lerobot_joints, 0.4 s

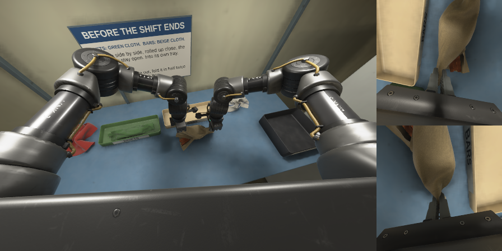R joints 85 20 -113 99 -65 -11 67, 491 -154 45, 5 1 -100, 98 19 5, 4. L joints 88 0 -113 91 -67 -5 102, 480 23 70, 5 1 -100, -98 -19 -5, 7. Torso joints 836. Base. Head -3 57. Camera 120 -4 669, 54 -3 -84, -5 -100 0
{"right_j1.pos": 84.7, "right_j2.pos": 20.3, "right_j3.pos": -112.8, "right_j4.pos": 99.2, "right_j5.pos": -65.3, "right_j6.pos": -11.4, "right_j7.pos": 66.8, "right_grip.pos": 4, "left_j1.pos": 88.3, "left_j2.pos": 0.2, "left_j3.pos": -113.4, "left_j4.pos": 91.2, "left_j5.pos": -67.4, "left_j6.pos": -5.0, "left_j7.pos": 102.0, "left_grip.pos": 7, "t1.pos": 836.5, "forward.pos": 0.0, "left.pos": 0.0, "turn_left.pos": 0.0, "pan.pos": -2.9, "tilt.pos": 57.4}

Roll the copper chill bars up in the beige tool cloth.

{"right_j1.pos": 83.0, "right_j2.pos": 19.8, "right_j3.pos": -113.4, "right_j4.pos": 98.0, "right_j5.pos": -64.9, "right_j6.pos": -11.6, "right_j7.pos": 66.1, "right_grip.pos": 1, "left_j1.pos": 87.5, "left_j2.pos": -0.4, "left_j3.pos": -114.5, "left_j4.pos": 89.5, "left_j5.pos": -66.1, "left_j6.pos": -3.7, "left_j7.pos": 101.1, "left_grip.pos": 1, "t1.pos": 837.8, "forward.pos": 0.1, "left.pos": 0.0, "turn_left.pos": 0.0, "pan.pos": -3.0, "tilt.pos": 57.4}
